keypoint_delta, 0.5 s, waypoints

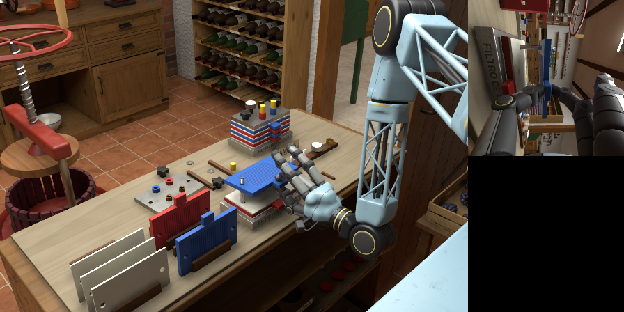R 120 689 1015, -69 -5 73, 4 -100 -3, 4, tips 0 -14 174, 30 102 174, 0 14 178, -30 95 176. Base. Camera 810, 0 51 86, 100 1 0

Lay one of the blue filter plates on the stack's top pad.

R500521500499496499499505500t500534481i500505497m500445455r500501500 B500500500
